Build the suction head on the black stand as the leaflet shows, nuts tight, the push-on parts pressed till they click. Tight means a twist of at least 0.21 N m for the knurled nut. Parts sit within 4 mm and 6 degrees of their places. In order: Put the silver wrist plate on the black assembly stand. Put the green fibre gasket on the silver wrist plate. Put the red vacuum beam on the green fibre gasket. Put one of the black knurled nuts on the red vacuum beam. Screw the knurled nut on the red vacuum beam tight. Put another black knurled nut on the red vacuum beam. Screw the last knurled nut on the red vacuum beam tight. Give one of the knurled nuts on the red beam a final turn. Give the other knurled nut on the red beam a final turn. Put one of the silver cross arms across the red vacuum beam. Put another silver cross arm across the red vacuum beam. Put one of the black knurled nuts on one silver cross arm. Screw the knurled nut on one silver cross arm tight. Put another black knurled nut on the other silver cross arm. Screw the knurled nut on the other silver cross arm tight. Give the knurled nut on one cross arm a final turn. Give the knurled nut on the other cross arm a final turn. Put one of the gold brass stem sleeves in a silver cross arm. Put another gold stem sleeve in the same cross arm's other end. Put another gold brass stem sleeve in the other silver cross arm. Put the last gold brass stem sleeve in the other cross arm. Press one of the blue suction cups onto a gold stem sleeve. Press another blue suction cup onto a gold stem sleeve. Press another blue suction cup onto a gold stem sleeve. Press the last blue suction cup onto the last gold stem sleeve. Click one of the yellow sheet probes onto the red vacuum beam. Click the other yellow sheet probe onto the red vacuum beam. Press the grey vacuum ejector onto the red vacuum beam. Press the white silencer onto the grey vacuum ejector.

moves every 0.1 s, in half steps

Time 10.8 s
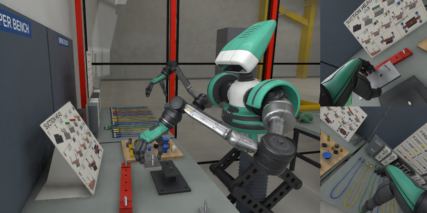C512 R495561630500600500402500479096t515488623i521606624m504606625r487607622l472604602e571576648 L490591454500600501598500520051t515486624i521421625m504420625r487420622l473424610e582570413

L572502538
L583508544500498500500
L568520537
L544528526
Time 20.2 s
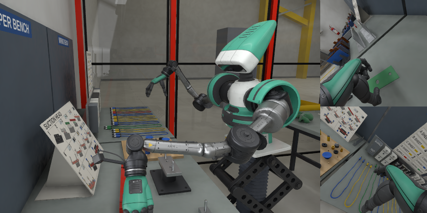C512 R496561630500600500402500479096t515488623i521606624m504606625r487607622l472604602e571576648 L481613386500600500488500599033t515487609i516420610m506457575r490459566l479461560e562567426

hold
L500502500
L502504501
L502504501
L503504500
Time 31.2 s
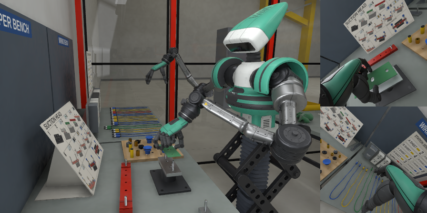C512 R496541630499600500402499479096t515488623i521606624m504606625r487607622l472604602e570558645 L509589465500600500598499521027t516481607i516424608m506455564r490457557l478458551e597564418

L502508501505500504500
L500508500505500504500
L500508500506500502500
L500508500506500502500
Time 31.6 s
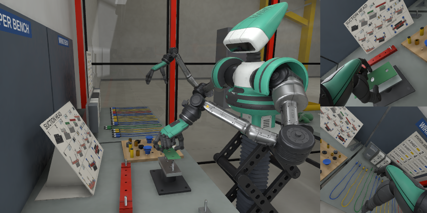C512 R496541630499600500402499479096t515488623i521606624m504606625r487607622l472604602e570558645 L509591466498600504598501521027t516481607i516424608m506455564r490457557l478458551e599565418

L502508501
L502506501503500503500
L500506500
hold
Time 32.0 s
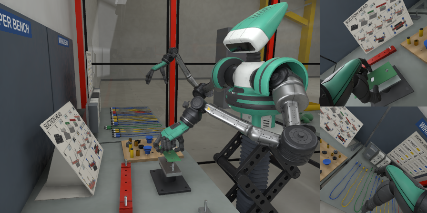C512 R496541630499600500402499479096t515488623i521606624m504606625r487607622l472604602e570558645 L509592466497600506598502522027t516481607i516424608m506455564r490457557l478458551e601565417

L500504500
L500506500
L500506500
L500508500
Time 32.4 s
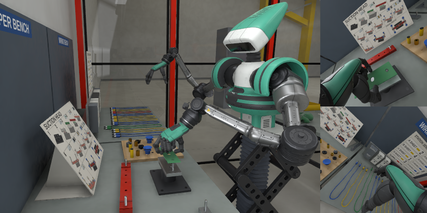C512 R496541630499600500402499479096t515488623i521606624m504606625r487607622l472604602e570558645 L509594466497600506598502521027t516481607i516424608m506455564r490457557l478458551e601565418

L502510501498500499500
L502510501
L500510500496500499500
L500510500496498499500
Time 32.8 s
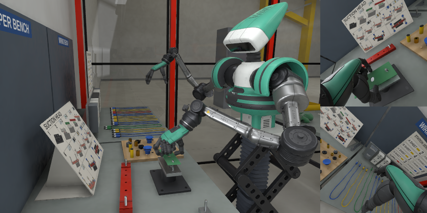C512 R496541630499600500402499479096t515488623i521606624m504606625r487607622l472604602e570558645 L509596466498600505598501521027t516481607i516424608m506455564r490457557l478458551e601566418

L500510500496498499500
L500510500497500497500
L500512500495500496500
L500510500
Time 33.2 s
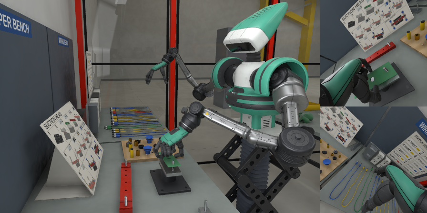C512 R496541630499600500402499479096t515488623i521606624m504606625r487607622l472604602e570558645 L509598466500600502598500522027t516481607i516424608m506455564r490457557l478458551e600567419

L500510500496500499500
L500510500
L500510500
L502512501
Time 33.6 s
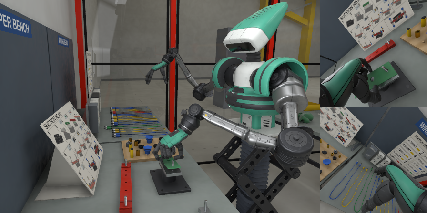C512 R496541630499600500402499479096t515488623i521606624m504606625r487607622l472604602e570558645 L509601466500600500598500522027t516481607i516424608m506455564r490457557l478458551e600567420

L500510500
L500506500
L500504500
L500504500
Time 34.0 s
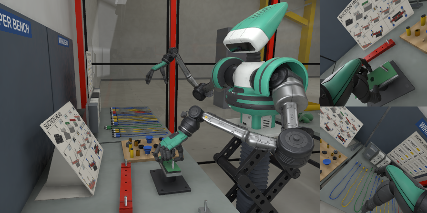C512 R496541630499600500402499479096t515488623i521606624m504606625r487607622l472604602e570558645 L509602466500600500598500522027t516481607i516424608m506455564r490457557l478458551e600568420

L500504500
hold
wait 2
Lt501495499i501505498m500500499r500500499
Lt500499500i500501500m500500499r500500499
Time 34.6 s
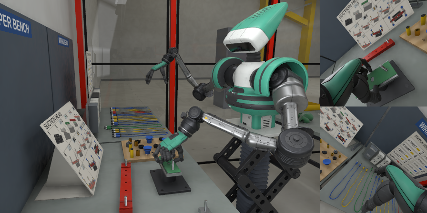C512 R496541630499600500402499479096t515488623i521606624m504606625r487607622l472604602e570558645 L509603466500600500598500522027t516481607i516424608m506455564r490457557l478458551e601568420

Lt499501500i500499500m500500501r500500501
Lt499502500i500498500m500500501r500500501
Lt500503501i500497500
Lt499506505i499494505m500501504r500501502l500501501
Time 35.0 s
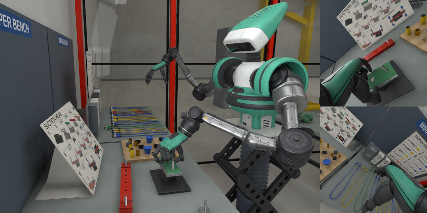C512 R496541630499600500402499479096t515488623i521606624m504606625r487607622l472604602e570558645 L509603466500600500598500522031t516484608i516422608m506455564r490458557l478458551e601568420

Lm500500506r500503504l500502505
Lt498504504m500500506r500502506l500501504
L500496500t500502501i500500501m500500505l501502504
L500482500m500501504r500499503l501502503
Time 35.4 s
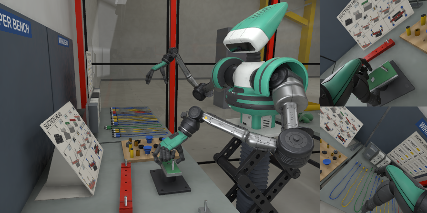C512 R496541630499600500402499479096t515488623i521606624m504606625r487607622l472604602e570558645 L509602466500600500598500522037t515489612i515417613m506456572r491460563l479461556e600568420

L500468500r500500502l501501503
L500464500r500500502
L502470501m500500501
Ll500500501
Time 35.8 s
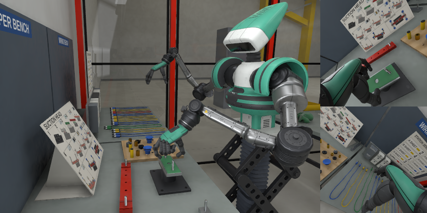C512 R496541630499600500402499479096t515488623i521606624m504606625r487607622l472604602e570558645 L509596466500600500598500522037t515489612i515418613m506457574r491460565l479461559e599567419

L500496500
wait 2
Lt500500501i500500501
Lt501503505i500495506m500500508r499500503l500500501
Lt501510510i502487511m499494527r499501520l501502510
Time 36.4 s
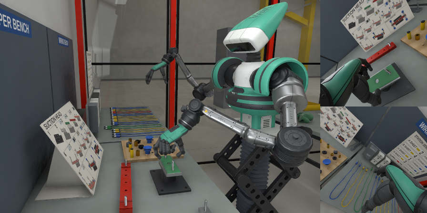C512 R496541630499600500402499479096t515488623i521606624m504606625r487607622l472604602e570558645 L509596466500600500598500522041t516491616i515413618m506457580r490460568l479462560e599567419

Lt500517510i504483509m498462546r497480547l500494534
Lt497517505i505484503m498440539r496452551l496464546
Lt501512501i504491500m499447519r498440532l491437530
Lt500506499m500476502r500454508l493445507
